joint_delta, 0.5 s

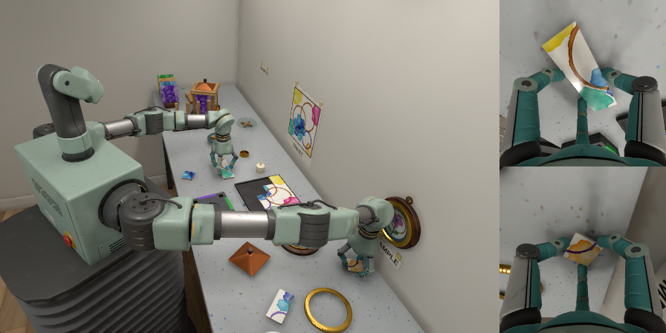R joints 89 49 -117 41 -93 84 -156, 563 -555 14, 0 0 -100, 52 -86 1, 50, tips 0 -31 146, 30 16 146, -31 17 146. L joints 76 14 -80 53 -138 106 -24, 633 126 15, 0 0 -100, 88 -48 0, 62, tips 0 40 147, 32 -20 146, -33 -20 146. Torso joints 329. Base. Camera -209 -696 876, 64 50 -59, 65 -76 6

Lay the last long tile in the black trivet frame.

R553519483546478534512486t500503499i493498498m508497498 L533514491534509535498485t500492499i497506499m503506499 B500500500
